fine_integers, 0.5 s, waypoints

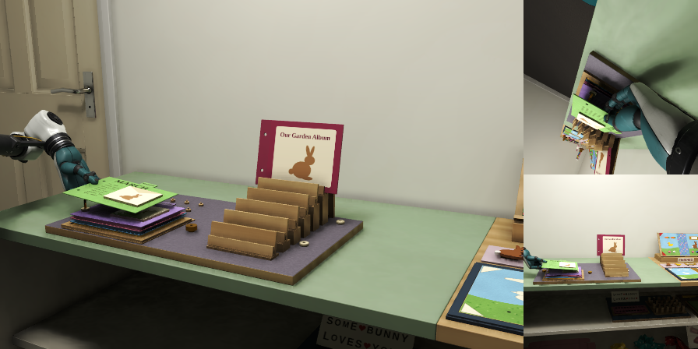R 349 -349 93, -43 -90 -2, 0 2 -100, 0, tips 15 42 124, 24 54 125, 7 53 125, -10 42 56, -22 42 51. Base. Camera -805 -976 400, 95 20 -23, 20 -98 -1
34859,-34864,9259,-4488,-19900,19543,0,1544,4224,12447,2449,5350,12509,726,5327,12504,-1046,4244,5628,-2190,4194,5099,0,0,0

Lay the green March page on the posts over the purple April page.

34815,-34921,9131,-4528,-19934,19532,0,1895,6941,11116,2045,4079,11932,540,3990,11773,-1067,4265,5616,-2114,4117,5132,10,-13,-1
